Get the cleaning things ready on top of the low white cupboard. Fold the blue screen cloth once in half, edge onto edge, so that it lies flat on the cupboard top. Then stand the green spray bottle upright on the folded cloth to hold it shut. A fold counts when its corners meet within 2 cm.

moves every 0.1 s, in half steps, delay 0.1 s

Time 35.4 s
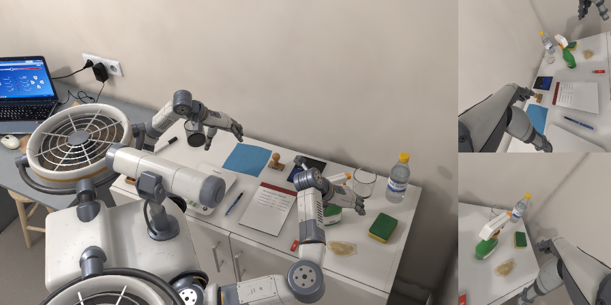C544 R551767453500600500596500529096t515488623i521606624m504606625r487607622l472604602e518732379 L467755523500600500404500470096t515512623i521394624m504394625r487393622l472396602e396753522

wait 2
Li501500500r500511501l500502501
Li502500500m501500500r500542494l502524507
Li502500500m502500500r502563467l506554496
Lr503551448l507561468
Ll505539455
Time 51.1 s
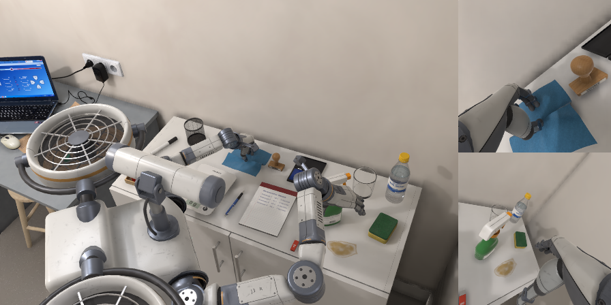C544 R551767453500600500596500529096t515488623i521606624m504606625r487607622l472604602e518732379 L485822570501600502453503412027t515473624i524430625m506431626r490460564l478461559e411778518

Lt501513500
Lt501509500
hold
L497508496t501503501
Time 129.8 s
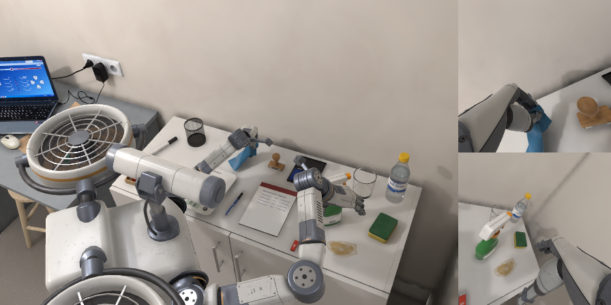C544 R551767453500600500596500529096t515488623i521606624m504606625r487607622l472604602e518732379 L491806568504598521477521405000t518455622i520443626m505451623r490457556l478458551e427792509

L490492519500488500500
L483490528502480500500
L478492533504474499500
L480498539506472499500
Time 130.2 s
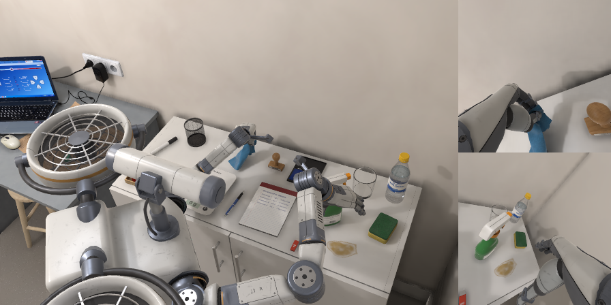C544 R551767453500600500596500529096t515488623i521606624m504606625r487607622l472604602e518732379 L489805572503598521486521403000t518455622i520443626m505451623r490457556l478458551e429791510

L484504542506472499500
L493512542504474499500
L498520541504478501500
L503524536506484501500
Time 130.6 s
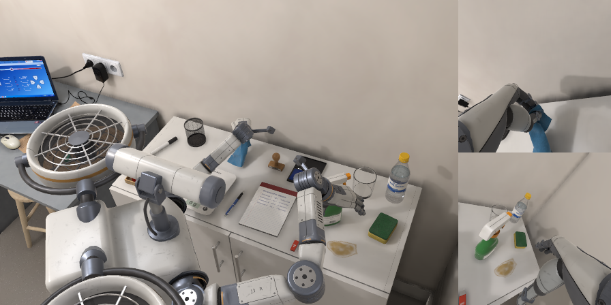C544 R551767453500600500596500529096t515488623i521606624m504606625r487607622l472604602e518732379 L486806581499597524506524403000t518455622i520443626m505451623r490457556l478458551e434789511

L510522529506488501500
L510516518
L506510509
hold
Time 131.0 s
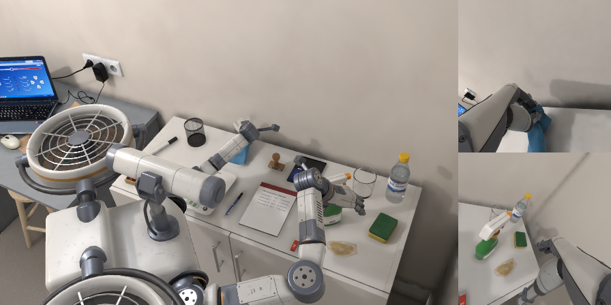C544 R551768453500600500596500529096t515488623i521606624m504606625r487607622l472604602e518732379 L487811587495596527515527405000t518455622i520443626m505451622r490457556l478458551e439787512

Li499520491
hold
hold
hold
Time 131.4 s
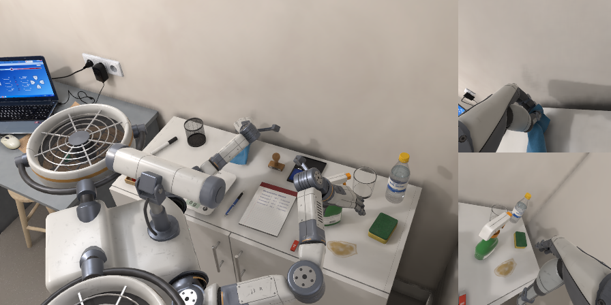C544 R551767453500600500596500529096t515488623i521606624m504606625r487607622l472604602e518732379 L488811588496596527514528405000t517455622i517443626m505452622r490457556l478458551e440787512

hold
L505506497510500500500
L513510493519502502500
L518514488523504503500
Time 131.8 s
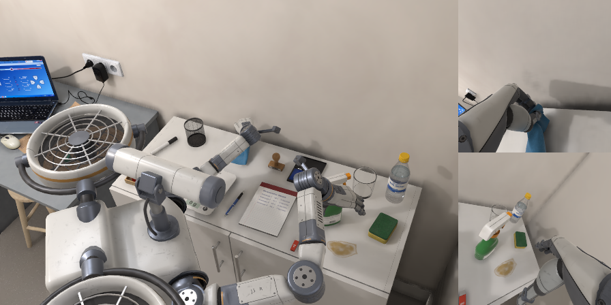C544 R551767453500600500596500529096t515488623i521606624m504606625r487607622l472604602e518732379 L488812587495595532514532406000t517455622i517443626m505452622r490457556l478458551e439788511

L520514488523508503500
L525516484519512502500
L527516482515514501500
L528518480506518501500
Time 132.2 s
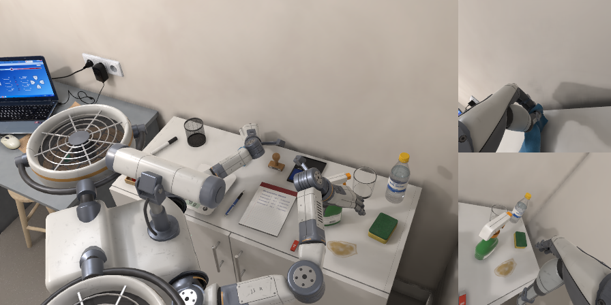C544 R551767453500600500596500529096t515488623i521606624m504606625r487607622l472604602e518732379 L493815585496589546508546412000t518455622i517443626m505452622r490457556l478458551e438792508

L528518478498522500500
L526518478492522502500
L525516481488522501500e487496507
L523512481486522501500
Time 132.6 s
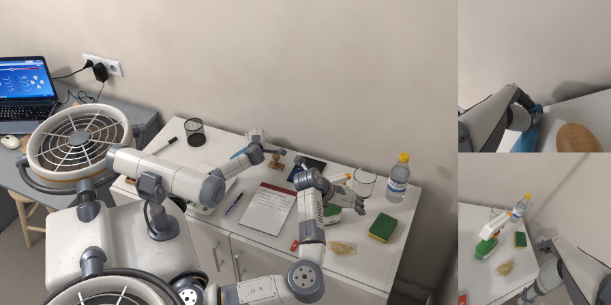C544 R551767453500600500596500529096t515488623i521606624m504606625r487607622l472604602e518732379 L499818580503590544494545411000t518455622i517443626m505452622r490457556l478458551e435794506

L519508482486520503500
L515506485490516502500
L510506488494514501500
L505504493496508501500
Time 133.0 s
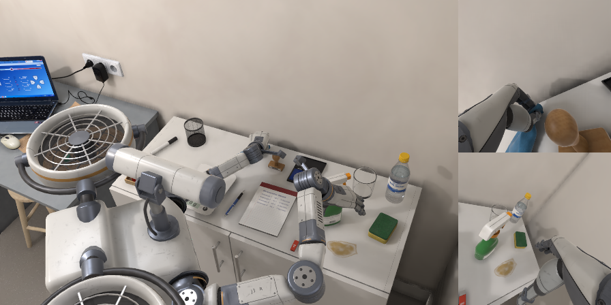C544 R551768453500600500596500529096t515488623i521606624m504606625r487607622l472604602e518732379 L503820576507593536481537409000t518455622i517443626m505452622r490457556l478458551e433793508

hold
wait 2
L500498500t501476487i503519492m500508495r500500501l500500501
Lt500490495i504512495m500500499r500500503l501502502
L498496500498502500500t497507501i505501499m501491502r500504506l501501504
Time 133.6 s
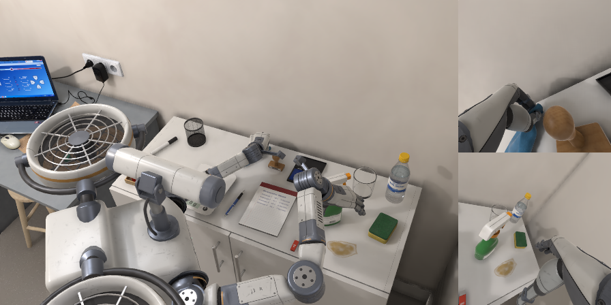C544 R551767453500600500596500529096t515488623i521606624m504606625r487607622l472604602e518732379 L504821575508593535479536409000t518455622i518442626m504452622r490457556l478458551e433793508

L496496501496504501500t496513502i503497499m501487504r500503508l500502504
L496494501492506502500t495519503i503491500m502481504l500501503
L496490501488508502500t498512502i502492501m502490502r500500504
L496482501484510503500t499509500i501492500m501491500l500500502
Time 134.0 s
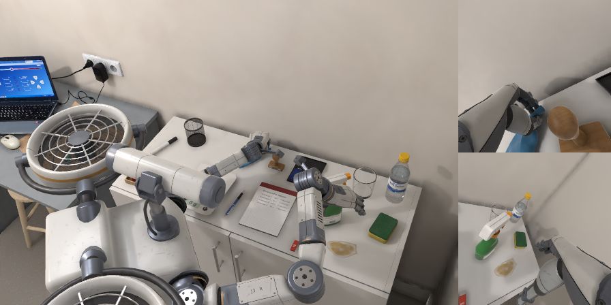C544 R551767453500600500596500529096t515488623i521606624m504606625r487607622l472604602e518732379 L503820575508594532476533409011t516466624i523440625m505440625r490460564l478460556e432792509

L494476499483514506500t500504500i500496500m500497500
L493466497481516506500t500506500i500494500m500494500l500500502
L493460495481518508500m500496500
L492456491485520507500t500505500i500495500m500495500l500500501
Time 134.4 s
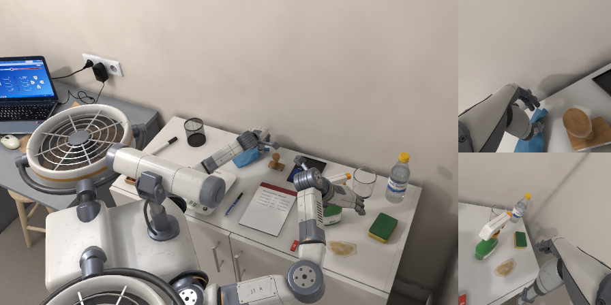C544 R551767453500600500596500529096t515488623i521606624m504606625r487607622l472604602e518732379 L502815575507598519466520408029t515475624i524431625m506431626r490460566l478460558e431788513

L492456489487522505500t500504500i500496500m500496500l501500501
L496464491491518504500t500505500i500496500m500496500
L501472494495514503500
Ll500501501
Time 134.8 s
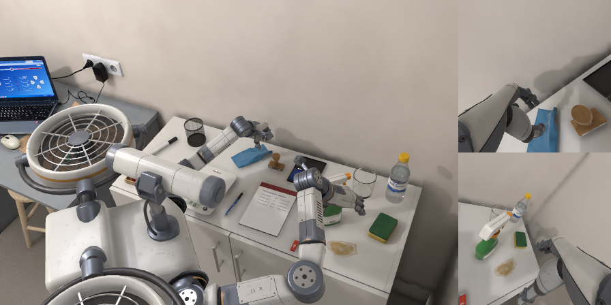C544 R551767453500600500596500529096t515488623i521606624m504606625r487607622l472604602e518732379 L501806572505599509451510413040t514481624i524426625m506425626r490460566l479460559e429782517

L500496500
hold
L500500500500500500500
Lt501498500i499501500m500501500
L495504497500494500500t501493499i499503499m500503499r500500499l500500499
L488508492498486500500t500496500i500503500m500504500r499500500l500499500
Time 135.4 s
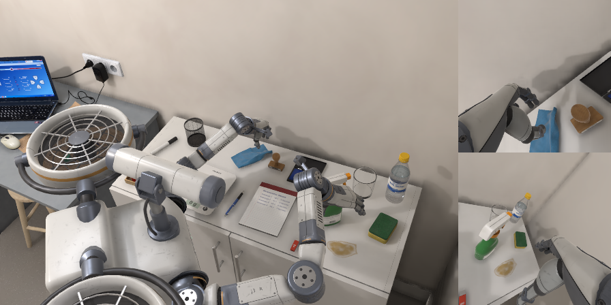C544 R551767453500600500596500529096t515488623i521606624m504606625r487607622l472604602e518732379 L501804572505600508449509415042t515482624i524425625m506425625r490460566l479461560e429781518

L483514485496478501500t501492499i500504500m500504499r500500499l500500499
L477516480496470501500t500498500m500503500r500500501l500500501
L473518479496466501500t500492499i500504499m500504499r500500499l500500499
L473518479496466501500t500499501i500503500m500503501r500500501l501500500
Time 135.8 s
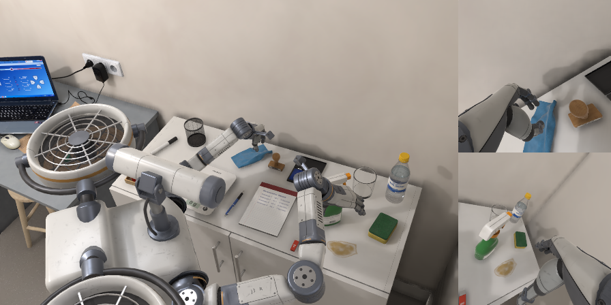C544 R551767453500600500596500529096t515488623i521606624m504606625r487607622l472604602e518732379 L496807569503600506465507406031t515475624i523429625m506429625r490460566l478461559e429784516

L473518479496466501500t500494499i500504499m500503499r500500499
L473518479496468501500t500500501i500502501m500503501r500500501
L473520479496466501500t500496499i500501500m500502499r500499500
L473518479496466501500t501489497i499505499m500506498r500499498l500500498
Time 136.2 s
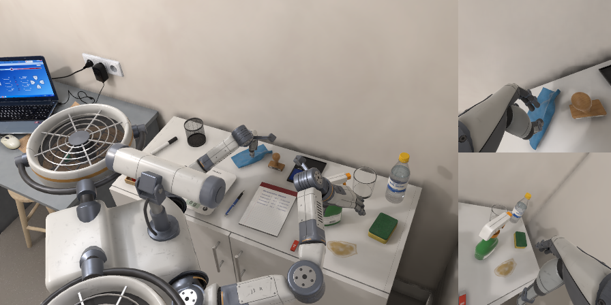C544 R551767453500600500596500529096t515488623i521606624m504606625r487607622l472604602e518732379 L490811564501600504490504401023t515471624i524433625m506433625r490460566l479461559e428788513

L475518479496468501500t500498500i500502500m500501500r500499500l500500501
L476516481496468501500t501491498i500505499m500504499r500500499l500500499
L479514486496474501500t499503501i500499500m500499501r500500501l500500501
L485510489498482500500t500492498i500504499m500504499r500500499l500500498
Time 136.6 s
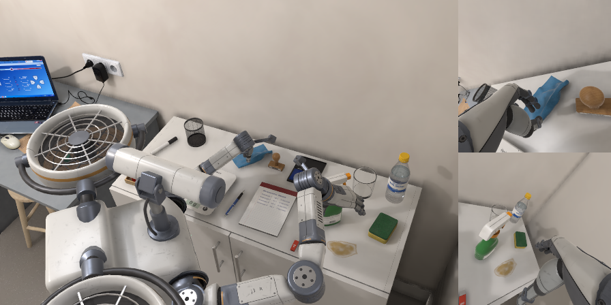C544 R551767453500600500596500529096t515488623i521606624m504606625r487607622l472604602e518732379 L484814560501600501515501401012t516464622i523437624m506437624r490459565l479461559e429791510

Lt499508502i500498501m500499501r500500501l500500501
hold
hold
L500506502m500499501e496496503
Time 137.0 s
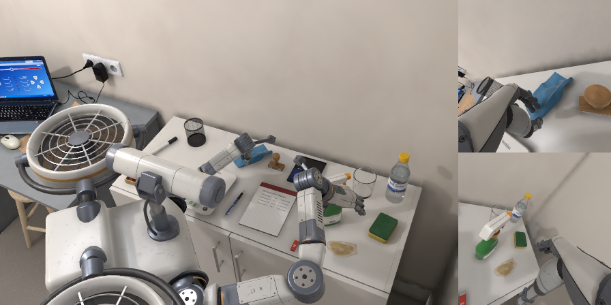C544 R551767453500600500596500529096t515488623i521606624m504606625r487607622l472604602e518732379 L483815558500600500520500402018t515469624i523436625m506437625r490459566l479461559e430792509

L500514502e496498501
L501522504e495502497
L501524504
L500522502
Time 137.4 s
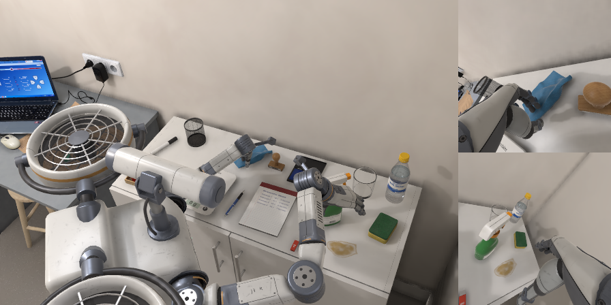C544 R551767453500600500596500529096t515488623i521606624m504606625r487607622l472604602e518732379 L483819559500600500520500402020t515471624i523435625m506436625r490459566l479461559e429792509

L500518500
L500514500
L500510500
hold
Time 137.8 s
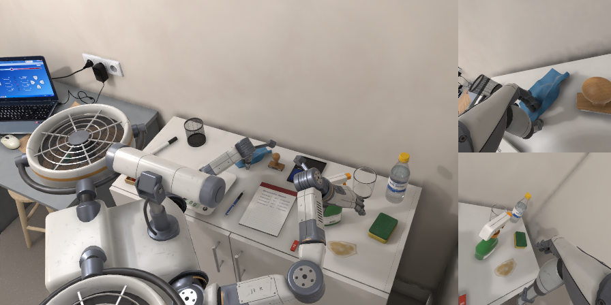C544 R551767453500600500596500529096t515488623i521606624m504606625r487607622l472604602e518732379 L483822559500600500520500402020t515471624i523436625m506436625r490459566l479461559e428793508

hold
Lt500499500
Lt501494499i500502500m500503499
L500506502t501488497i500505499m500506498r500500497l500500498
Lt502481495i499508498m499508497l501500497
L500504500i499507498m499507498r500500497
Lt500499500i500501500m500501500r500500497l501499497
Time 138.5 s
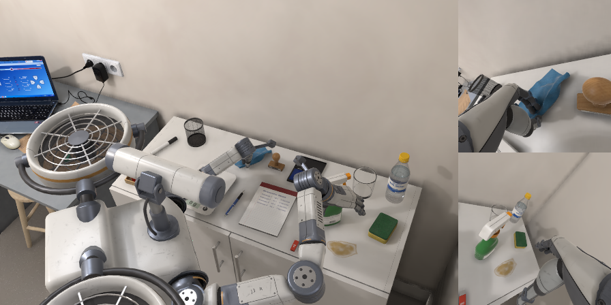C544 R551768453500600500596500529096t515488623i521606624m504606625r487607622l472604602e518732379 L483822560500600500520500402005t516460622i523440624m506442623r490459564l479461558e428793508

Lt500499500i500502500m500502500r500500497
L500502500r500500497l500500498
L498502502t501492497i499505499m500505499r500500497l500500498
Lt501490496i499506498m500505498l500500498
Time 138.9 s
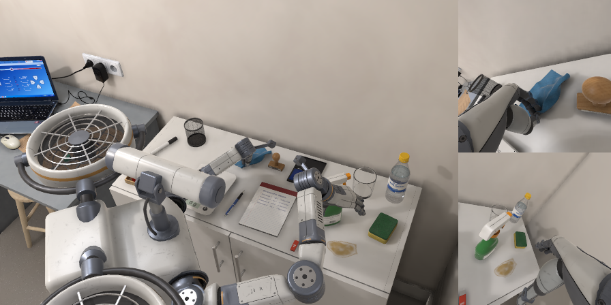C544 R551767453500600500596500529096t515488623i521606624m504606625r487607622l472604602e518732379 L483822560500600500520500402000t516457621i523443624m506444623r490459560l479460554e428793508

Lt502482492i499510497m500509496r500499498l500499498
L500502502r500499498
Lt503477488i498512495m499511494l500499499
L500502502t503476487i497513494m499513493r499499499l500499499
